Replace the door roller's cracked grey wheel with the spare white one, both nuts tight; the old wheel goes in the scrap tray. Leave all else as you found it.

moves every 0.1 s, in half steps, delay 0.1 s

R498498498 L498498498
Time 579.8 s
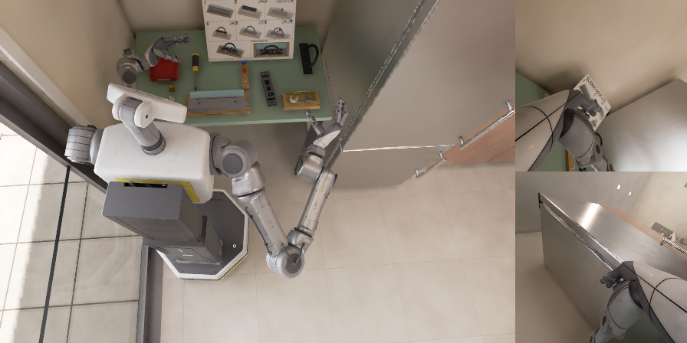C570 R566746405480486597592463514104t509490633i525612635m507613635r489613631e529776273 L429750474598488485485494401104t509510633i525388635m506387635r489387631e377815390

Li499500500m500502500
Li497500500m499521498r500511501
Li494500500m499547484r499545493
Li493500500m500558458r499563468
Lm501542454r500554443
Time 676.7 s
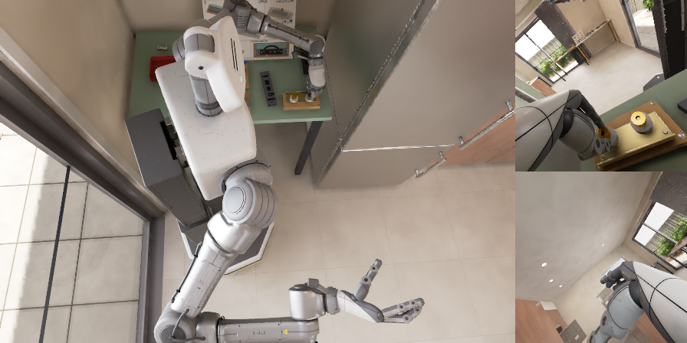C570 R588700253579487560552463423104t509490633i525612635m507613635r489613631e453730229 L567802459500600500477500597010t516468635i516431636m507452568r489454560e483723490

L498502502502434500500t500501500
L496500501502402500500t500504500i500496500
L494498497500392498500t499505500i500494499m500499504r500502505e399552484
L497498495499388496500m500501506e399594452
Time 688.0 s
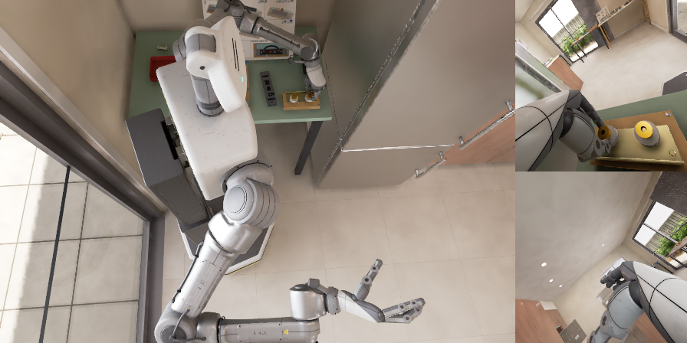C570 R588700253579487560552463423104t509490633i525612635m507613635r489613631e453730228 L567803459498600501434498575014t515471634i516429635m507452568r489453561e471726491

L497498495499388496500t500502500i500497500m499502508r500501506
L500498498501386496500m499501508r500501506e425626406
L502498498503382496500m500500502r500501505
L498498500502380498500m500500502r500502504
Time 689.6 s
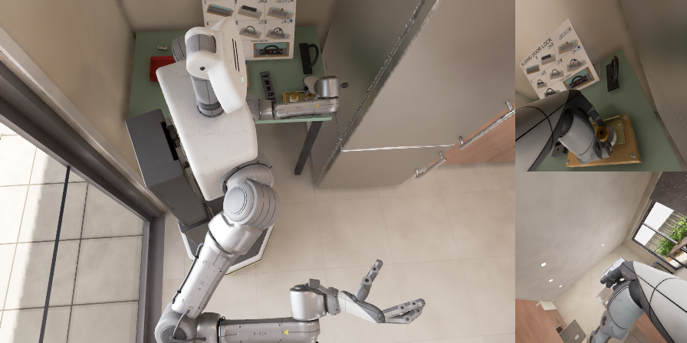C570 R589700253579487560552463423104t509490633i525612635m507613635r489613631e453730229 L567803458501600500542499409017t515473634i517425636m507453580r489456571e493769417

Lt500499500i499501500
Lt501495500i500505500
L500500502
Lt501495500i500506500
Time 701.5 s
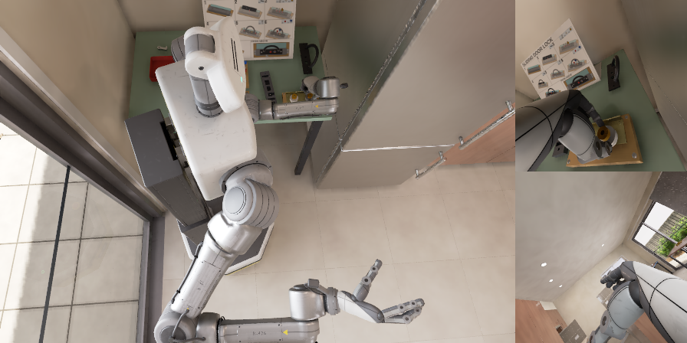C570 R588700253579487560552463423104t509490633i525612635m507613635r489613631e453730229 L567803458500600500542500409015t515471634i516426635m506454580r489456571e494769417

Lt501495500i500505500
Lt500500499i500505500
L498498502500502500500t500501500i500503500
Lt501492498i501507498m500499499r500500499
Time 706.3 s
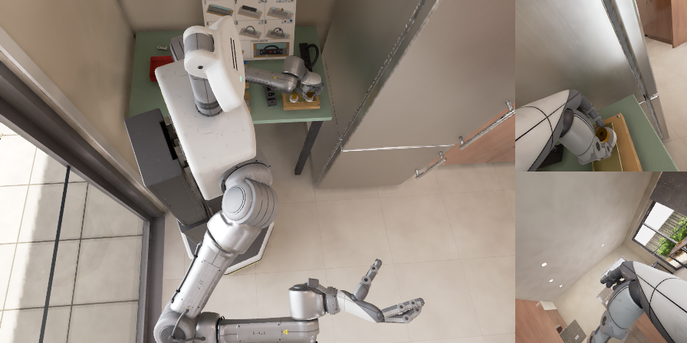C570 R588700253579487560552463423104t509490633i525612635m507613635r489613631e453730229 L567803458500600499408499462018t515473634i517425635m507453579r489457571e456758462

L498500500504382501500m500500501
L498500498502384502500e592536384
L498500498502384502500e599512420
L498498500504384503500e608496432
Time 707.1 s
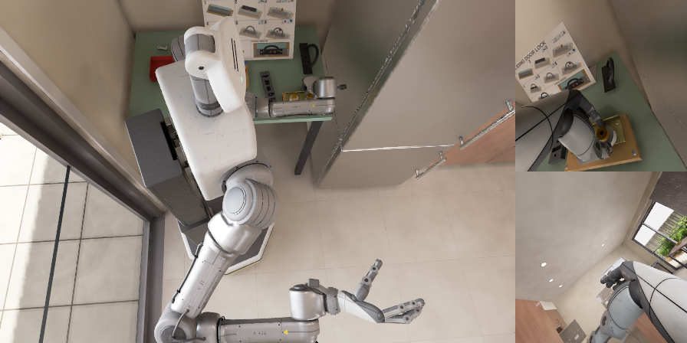C570 R588700253579487560552463423104t509490633i525612635m507613635r489613631e453730229 L567803458501600499539499408017t515473634i517426635m507453580r489456571e490769420

L494500501502496502500
hold
hold
hold
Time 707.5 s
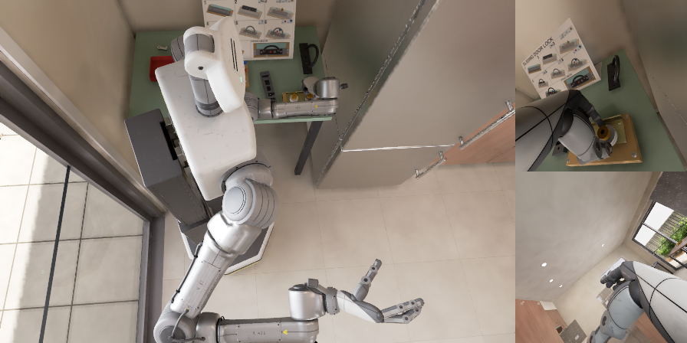C570 R588700253579486560552463423104t509490633i525612635m507613635r489613631e453730229 L567803458500600500542500409017t515473634i517426635m507453580r489456571e493769418

hold
L497498504
L497498506
hold
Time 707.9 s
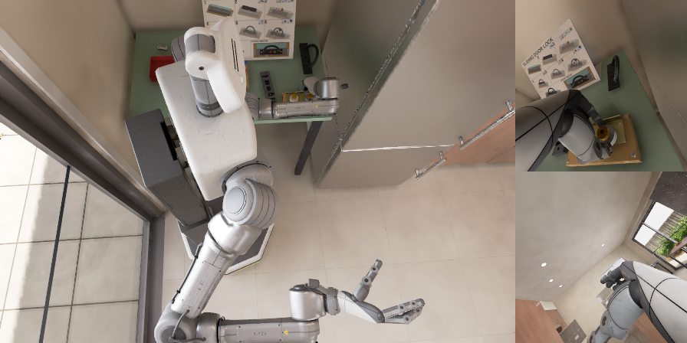C570 R588700253579486560552463423104t509490633i525612635m507613635r489613631e453730229 L567803458500600500542500409017t515473634i517426635m507453580r489456571e493769419

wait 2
Lt501497500i500502500
Lt501495500i500504500
L498498500500502500500t501495500
Lt501495500i500504500
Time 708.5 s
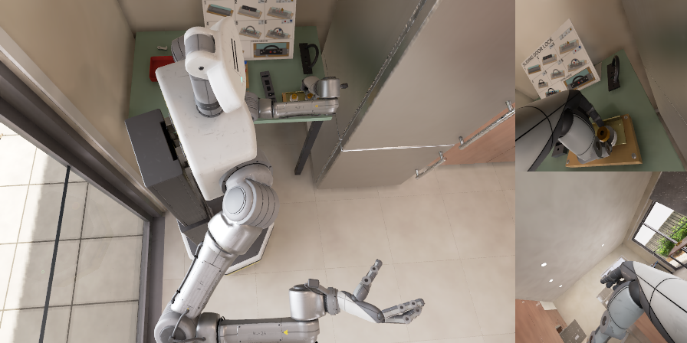C570 R588700253579486560552463423104t509490633i525612635m507613635r489613631e453730229 L567803458500600500542500409013t515470634i517428635m507453580r489456571e493769419

Lt501496500i500504500
Lt500500499i499500500
Lt501493498i501507498m500500499r500500499
L496498501498508500500t501486495i502514495m500500496r500500497
L498498502498548500500t502480494i503520494
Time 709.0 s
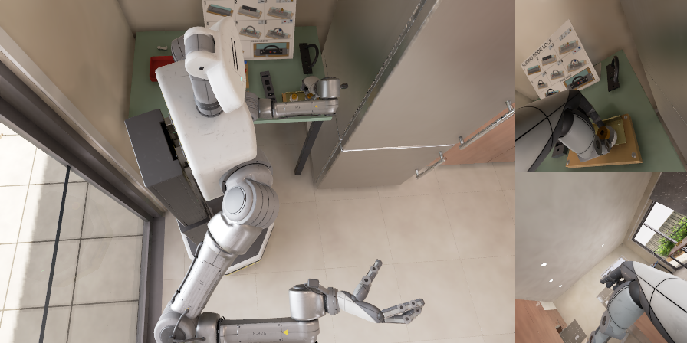C570 R588700253579487560552463423104t509490633i525612635m507613635r489613631e453730229 L567803458500600500541501409010t516467634i516429636m507453580r489456571e493769419

L498498502500588500500t501481494m500500496r500500497
L496498501500610498500t501482494m500500497r500500497
L495498503498616498500t501482494m500500497r500500497e391502590
L498498502498616498500t501482494m500500497r500499497
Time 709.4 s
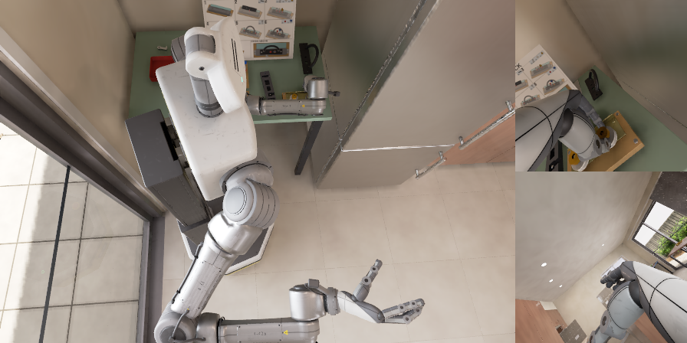C570 R588700253579486560552463423104t509490633i525612635m507613635r489613631e453730228 L567803458500600500479500402007t516466634i517432635m507453575r489456567e473771433

L498500502500616500500t501481494i502516494m500500497r500499497e406466617
L498500502498616500500t501481494m500500497r500499497
L498500502498616500500t501481494i503516494m500500497r500499497
L498498502496616497500t501481494m500500497r500499497
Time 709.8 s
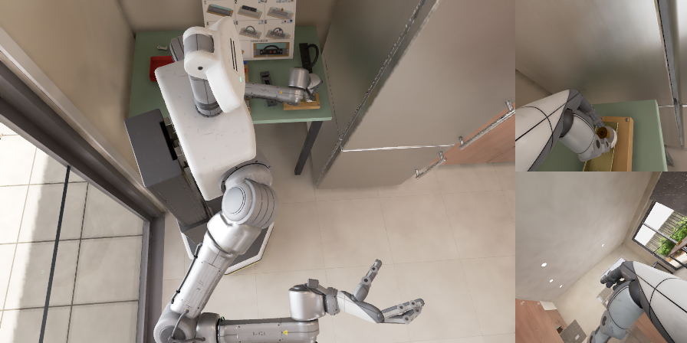C570 R588700253579486560552463423104t509490633i525612635m507613635r489613631e453730228 L567803458499600501419500441007t516466634i516432635m507453572r489455563e460765451

L500500502496616499500t501481494m500499498r500499498
L500500500496616499500t501481494m500499498r500499499
L500500502496616501500t501481494m500499499
L499500504496612501500t501481494
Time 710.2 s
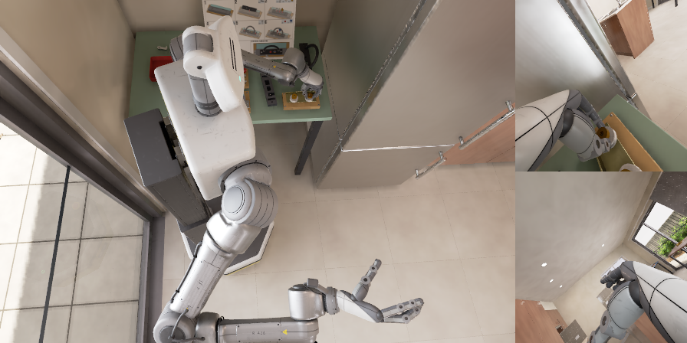C570 R588699253579486560552463423104t509490633i525612635m507613635r489613631e453730228 L567803458500600502402499521008t516467634i517432634m507452568r489454560e457744478

L499500506498610502500t501481494e594402553
L501500504498610502500t501481494
L500500502497610504500t501481494
L502498500498576502500t501482494
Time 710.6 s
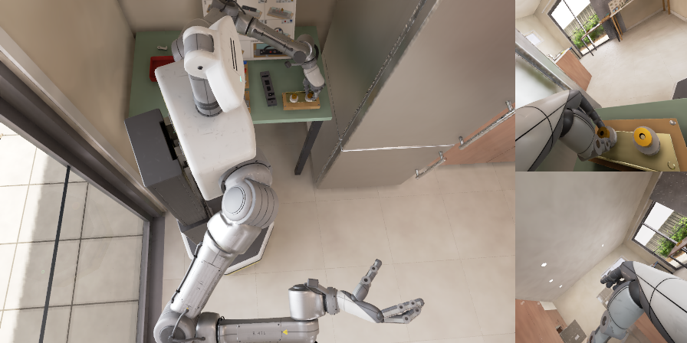C570 R588700253579486560552463423104t509490633i525612635m507613635r489613631e453730229 L566803459501600501455499589008t516466634i517432635m507452568r489454560e479723491

L502498500498532502500t501482494
Lt501482494
Lt501482494
L500498498t501482494
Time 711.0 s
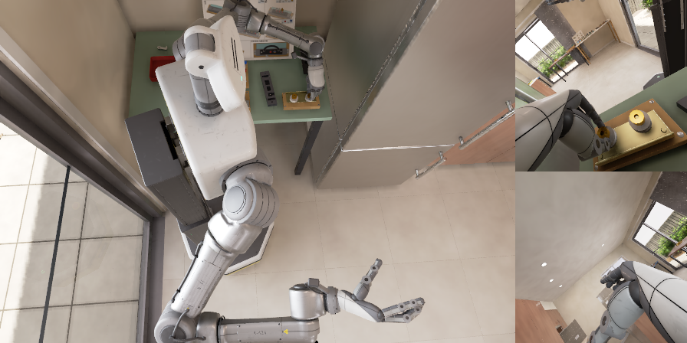C570 R588700253579487560552463423104t509490633i525612635m507613635r489613631e453730229 L566803459501600500478501597008t516466634i517432635m507452568r489454560e483723490

Lt501485495i502514496
Lt500494499i501505499
Lt500501500i500499500
hold
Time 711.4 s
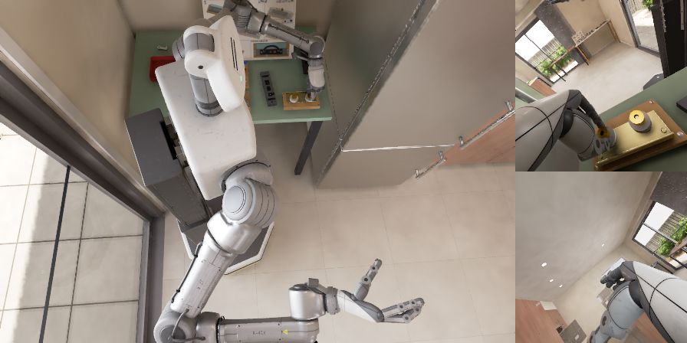C570 R588700253579487560552463423104t509490633i525612635m507613635r489613631e453730228 L566803459500600500478500597009t516466634i517431635m507452568r489454560e483723490

L500498498500494500500i500499500
L500500500502458500500t500500499i500499500
L498500502502418500500t500501500i500497500
L496500499500398498500t500502500e408524504
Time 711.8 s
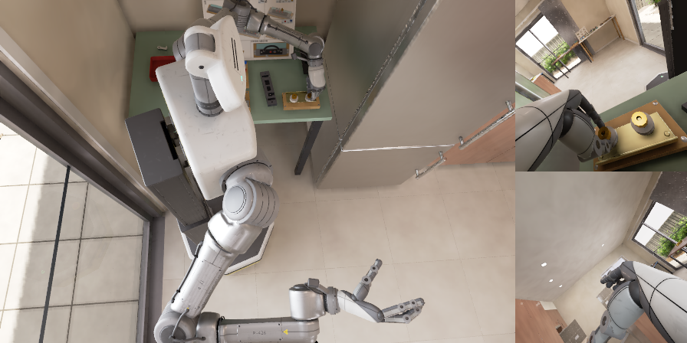C570 R588700253579487560552463423104t509490633i525612635m507613635r489613631e453730228 L567803459500600501466499594011t515468634i517430635m507452568r489454560e481723490

L494498497498392498500i500498500e401564476
L497498495499392496500
L500498498501390496500m500500501e422622415
L502498498503386496500t500502500m500501506r500502505
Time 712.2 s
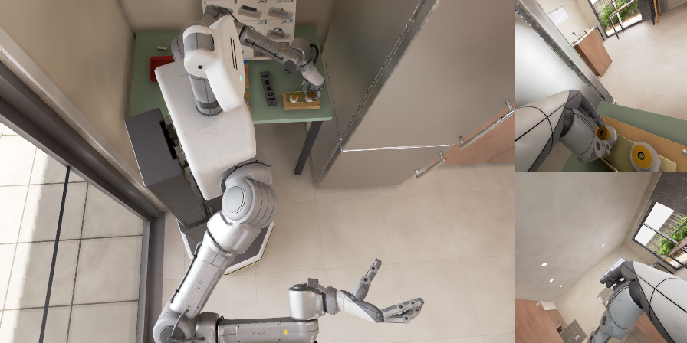C570 R588699253579486560552463423104t509490633i525612635m507613635r489613631e453729228 L566803458498600500411499546014t515470634i517427635m507452568r489454560e462733487

L500498500502384498500i499500500r500503507
L498498502502386498500m500500506
L496500501504386499500t500501500i500499500m500500505r500501505
L496500499504384499500t500501500m499500505r500500504
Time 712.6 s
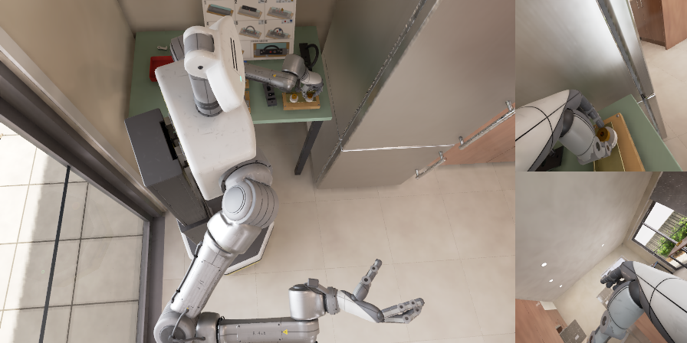C570 R588700253579487560552463423104t509490633i525612635m507613635r489613631e453730229 L567803458500600498405499468016t515472634i516427635m507453574r489456567e456759462

L498500500504386501500m499501504e575554373
L498500500502388502500m500500502
L498500500502386502500m500500502r500500501e601514412
L498500498502386502500
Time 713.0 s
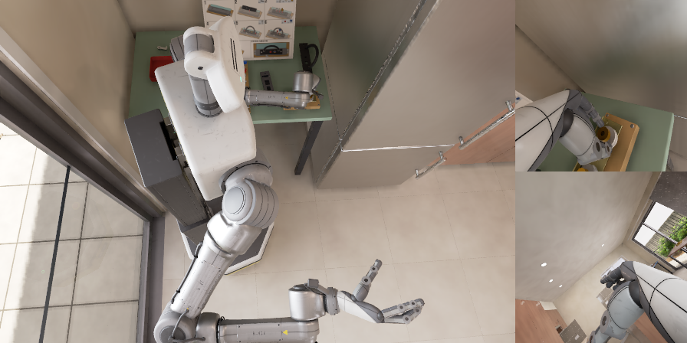C570 R588700253579487560552463423104t509490633i525612635m507613635r489613631e453730229 L567803459501600499459499409017t515472634i517426635m507453579r489456570e469771436

L500498500504390503500
L498498498504424503500e580486451
L496498497502466502500
hold
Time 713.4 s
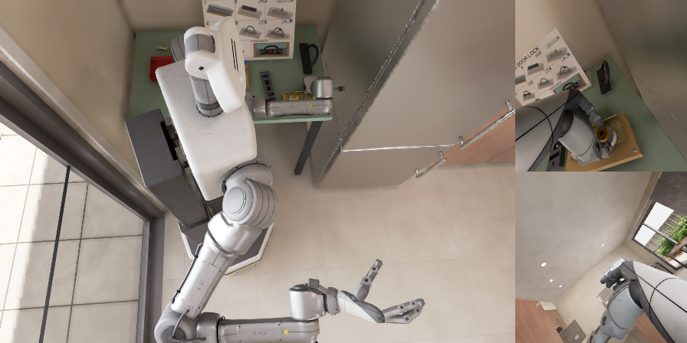C570 R589700253579487560552463423104t509490633i525612635m507613635r489613631e453730229 L567803458501600500531500405017t515473634i517426635m507453580r489457571e490770421

hold
hold
hold
Lt500498500
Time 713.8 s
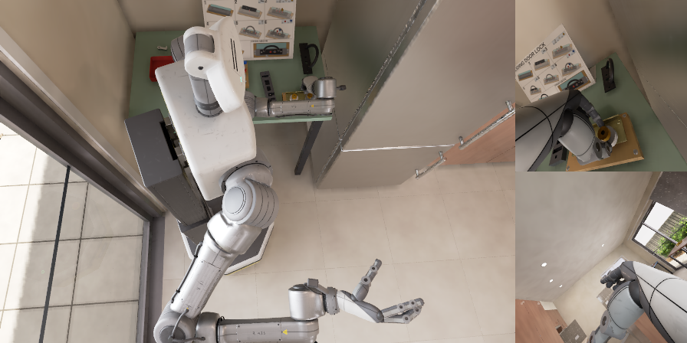C570 R588700253579486560552463423104t509490633i525612635m507613635r489613631e453730229 L567803458500600500533500405017t515473634i517426635m507453580r489457571e490770421

Lt500496500i499503500
L498498502500502500500
Lt500496500
Lt501497500i500503500
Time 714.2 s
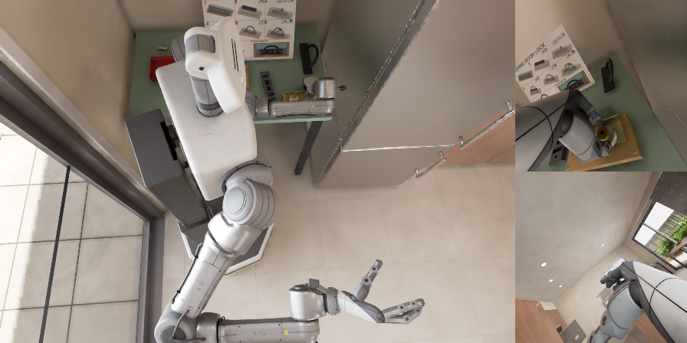C570 R588700253579486560552463423104t509490633i525612635m507613635r489613631e453730229 L567803458500600500532500405012t515469634i516428635m507453580r489457571e490770421

Lt500497500i500503500
Lt500497500i500503500
L500500502500508500500t500501500i500499500
L500500502500546500500t500494498i501507498m500500499r500500499
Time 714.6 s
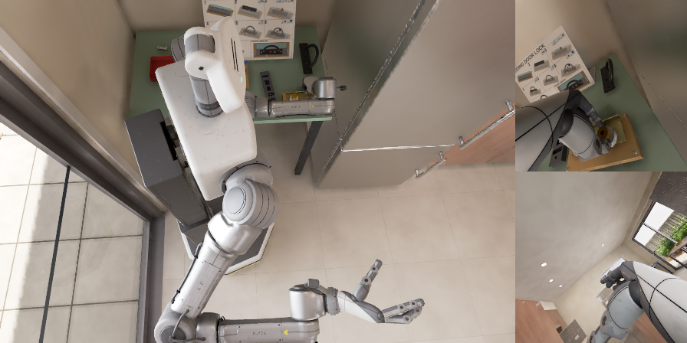C570 R588700253579486560552463423104t509490633i525612635m507613635r489613631e453730229 L567803458500600500530500404010t516467634i516429635m507453580r489457571e490770422

L497500504500586500500t501486496i502514496m500500496r500500497
L493500503500606500500t502481494i503518494e396506583
L494498501500612498500t502481494m500500496r500500497
L496498501498612498500t501480494m500500497r500500497e402476609
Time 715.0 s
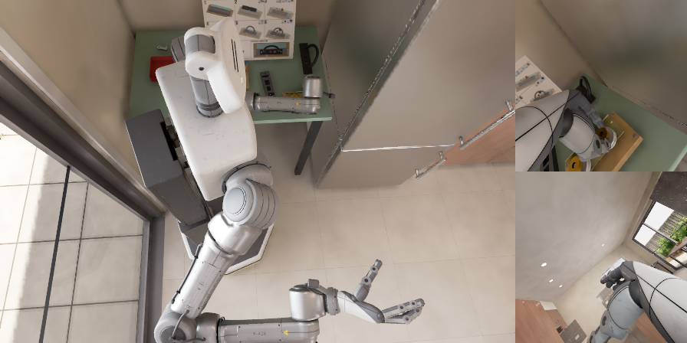C570 R588700253579486560552463423104t509490633i525612635m507613635r489613631e453730229 L567803458499600501472501404007t516466634i517432634m507453577r489456568e476771431

L498498502498614500500t502481494i502515495m500500497r500500497
L497498504498614500500t502480493m500500497r500499497
L497498504498612498500t502481494m500500497r500499497e446420633
L497498504498612498500t502481494m500500497r500499497
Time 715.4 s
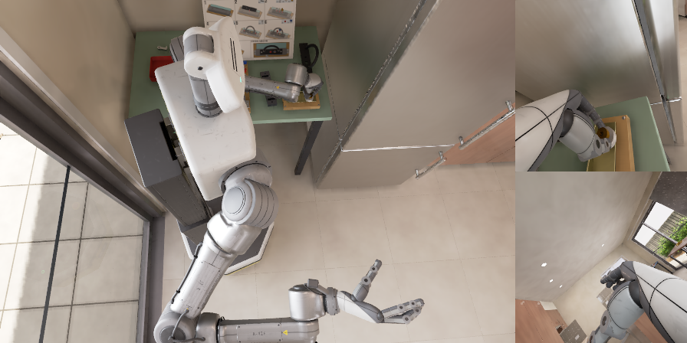C570 R588700253579486560552463423104t509490633i525612635m507613635r489613631e453730228 L567803458499600501411500455007t516466634i517433634m507453573r489456565e459764454

L500498502496612499500t502481494m500500497r500499497
L500498502496614501500t502481493m500499497
L499500504496612499500t502481494r500499498
L501500506496608499500t502481494m500499498r500499499e582378575
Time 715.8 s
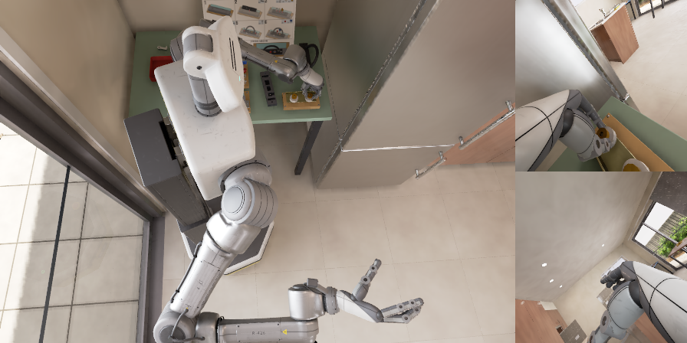C570 R588699253579486560552463423104t509490633i525612635m507613635r489613631e453730228 L567803458499600502406499534007t516466634i517433634m507452569r489455561e458740482

L501500506498604502500t502481494m500499499r500499499
L501500504500604502500t502481494
L502498502498606502500t502480494
L502498500496576501500t502481494
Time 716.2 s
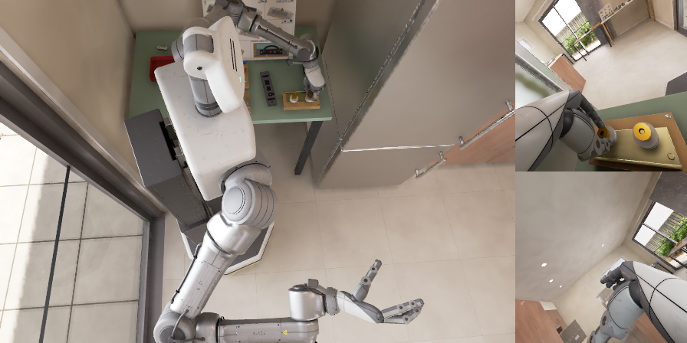C570 R588700253579486560552463423104t509490633i525612635m507613635r489613631e453730229 L566803459500600502455499589008t516466634i517432634m507451568r489454560e475721492

L502498498498534502500t502482494
Lt502481494i503517495
L500498498500502500500t502482494
L500498498t502482494
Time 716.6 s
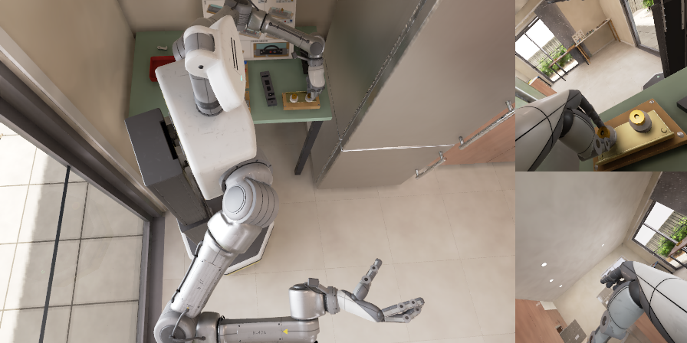C570 R588699253579486560552463423104t509490633i525612635m507613635r489613631e453730229 L567803459500600500477500597008t516466634i517431635m507451568r489454560e484721490

Lt502482494
Lt501484495i502515495
Lt501493498i501506498
Lt500501500i500499500
hold
